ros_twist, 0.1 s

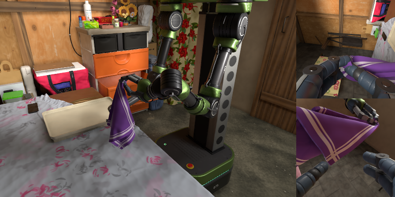R 585 -8 678, 34 72 60, -25 -54 80, 55, tips 0 -37 145, 12 36 146, -12 36 146. L 572 118 908, 32 -94 11, 4 -10 -99, 0, tips 0 6 144, 12 0 146, -12 -3 147. Base. Camera 911 847 1192, -48 -77 -41, -85 53 0

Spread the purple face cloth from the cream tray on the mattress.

right_twist: {linear: {x: 0.010, y: 0.030, z: 0.000}, angular: {x: 0.00, y: 0.00, z: 0.00}}
right_gripper: {position: 0.056}
right_thumb: {thumb_x: 0.000, thumb_y: 0.000, thumb_z: 0.000}
right_index: {index_x: 0.000, index_y: 0.000, index_z: 0.000}
right_middle: {middle_x: 0.000, middle_y: 0.000, middle_z: 0.000}
left_twist: {linear: {x: 0.000, y: 0.000, z: 0.000}, angular: {x: 0.00, y: 0.00, z: 0.00}}
left_gripper: {position: 0.000}
left_thumb: {thumb_x: 0.000, thumb_y: 0.000, thumb_z: 0.000}
left_index: {index_x: 0.000, index_y: 0.000, index_z: 0.000}
left_middle: {middle_x: 0.000, middle_y: 0.000, middle_z: 0.000}
cmd_vel: {linear: {x: 0.000, y: 0.000}, angular: {z: 0.00}}
